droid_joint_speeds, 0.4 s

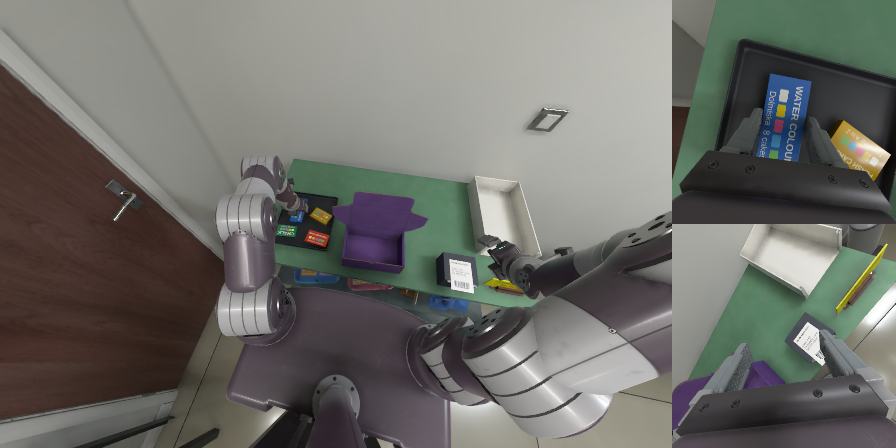R joints 42 -5 34 133 -50 -26 -124, 355 -358 1128, 63 -12 -77, -59 -73 -36, 94. L joints 17 59 34 68 143 8 27, 550 319 861, 43 5 -90, 10 -99 0, 59. Torso joints 844. Base. Camera 7 15 1705, 51 12 -85, 23 -97 0

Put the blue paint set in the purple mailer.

[0.00, 0.00, 0.00, 0.00, 0.00, 0.00, 0.00, 0.00, 0.00, 0.01, -0.03, 0.02, -0.03, 0.00, 0.03, 0.43, 0.000, 0.000, 0.000, 0.000]
